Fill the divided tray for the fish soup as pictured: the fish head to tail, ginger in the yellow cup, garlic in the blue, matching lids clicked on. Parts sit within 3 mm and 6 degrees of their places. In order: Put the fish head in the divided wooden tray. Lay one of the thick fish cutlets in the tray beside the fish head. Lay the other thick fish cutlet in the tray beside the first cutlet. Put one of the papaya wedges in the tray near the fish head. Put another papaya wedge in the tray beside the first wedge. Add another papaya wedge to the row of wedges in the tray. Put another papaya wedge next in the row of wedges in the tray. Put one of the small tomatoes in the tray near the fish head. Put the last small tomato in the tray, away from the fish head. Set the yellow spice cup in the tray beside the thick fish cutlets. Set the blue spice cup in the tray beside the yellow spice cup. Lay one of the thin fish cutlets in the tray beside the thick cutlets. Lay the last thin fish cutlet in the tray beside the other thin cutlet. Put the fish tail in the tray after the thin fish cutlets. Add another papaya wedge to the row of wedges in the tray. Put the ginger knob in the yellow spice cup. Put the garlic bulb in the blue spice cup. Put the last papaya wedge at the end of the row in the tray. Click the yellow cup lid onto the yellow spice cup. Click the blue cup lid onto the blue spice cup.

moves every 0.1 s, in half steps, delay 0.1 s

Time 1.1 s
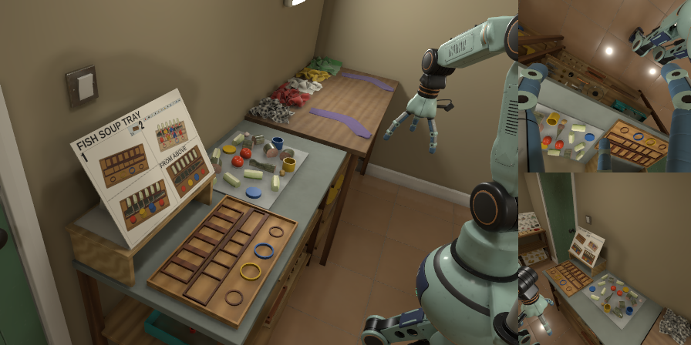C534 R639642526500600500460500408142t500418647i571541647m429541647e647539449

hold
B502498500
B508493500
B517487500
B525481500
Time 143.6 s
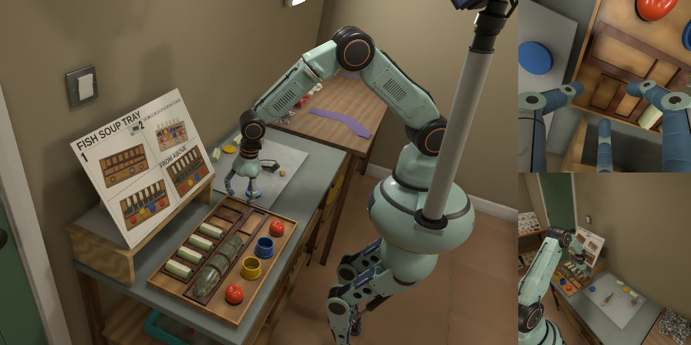C534 R508697508499600499447499415060t500462647i533519647m467519647e570573513

R516500628501514498500
R514500627501514498500
R516500630502516501500
R516500628502516501500
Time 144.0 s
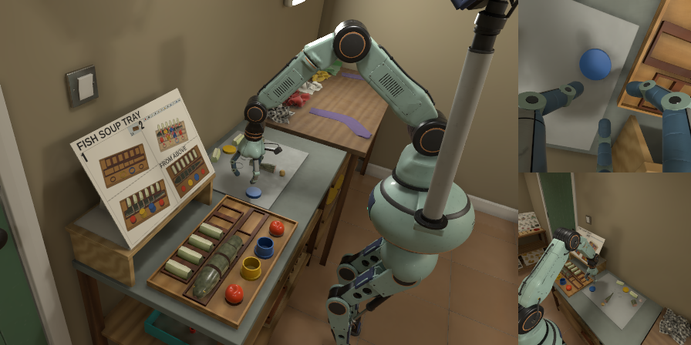C534 R512697536499600499438499421060t500462647i533519647m467519647e572572527

R517500626502516501500
R515502625502516501500
R514502627502516499500
R516500628501514498500
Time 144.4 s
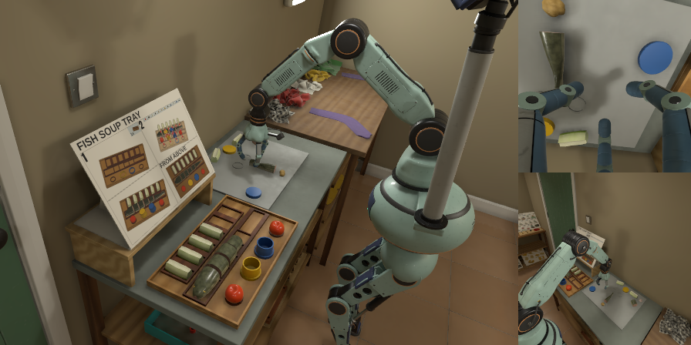C534 R515697564499600499429499430060t500462647i533519647m467519647e575575541

R514500627500514500500
R514500627502514501500
R514500627502512501500
R515502625502512501500
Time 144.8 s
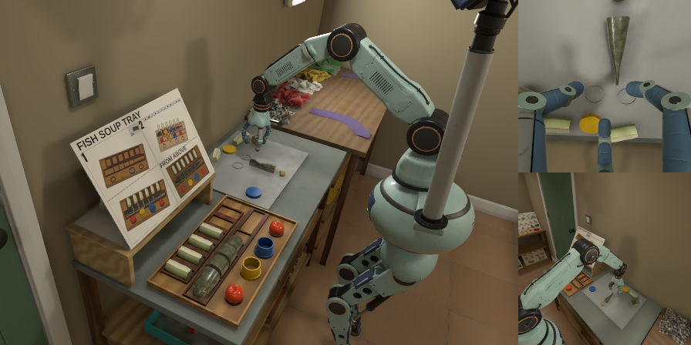C534 R519697592499600499422499438060t500462647i533519647m467519647e577581555

R515506625502512501500
R514512621502510501500
R512524608502508501500
R509534582502506501500
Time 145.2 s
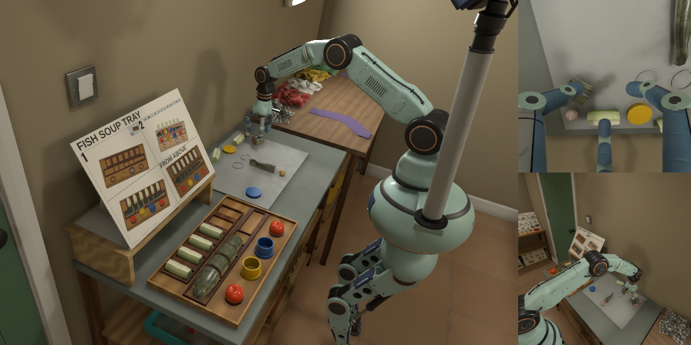C534 R522698620499600499417499445060t500462647i533519647m467519647e579594569

R505536547
R501530519
R501518504
R500506500
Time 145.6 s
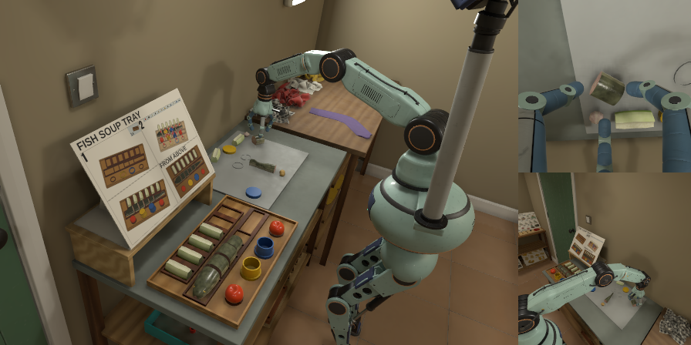C534 R523705632499600500415499447060t500462647i533519647m467519647e579607575

hold
hold
R501512498
R499524498500502500500
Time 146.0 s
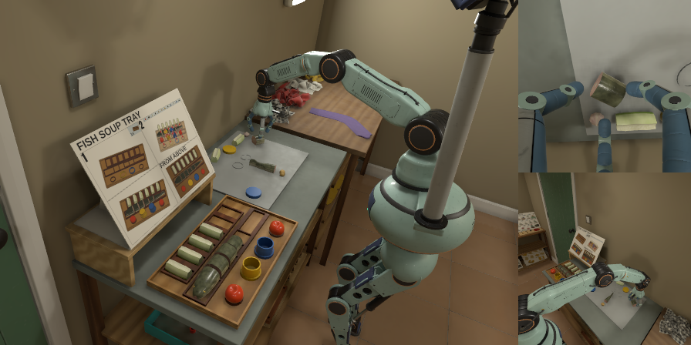C534 R523706632499600500415499447060t500462647i533519647m467519647e579607576

R498530499
R500530500
R501526498
R500518500
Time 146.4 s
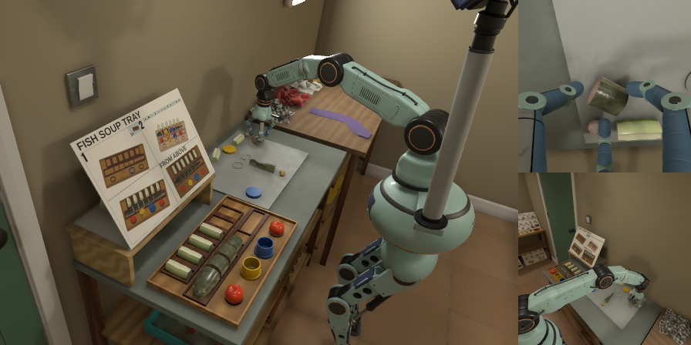C534 R523712631499600500415499448060t500462647i533519647m467519647e579611576

R500508500
R500504500
hold
hold
Rt500506500i495497500m505497500
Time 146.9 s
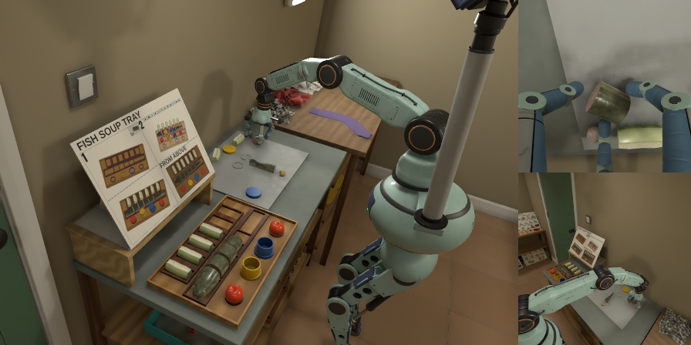C534 R523714631499600500415499448060t500462647i533519647m467519647e578613576

Rt500513500i490494500m510494500
Ri490494500m510494500
Rt500513500i490494500m511494500
Rt500505499i498499499m502499499
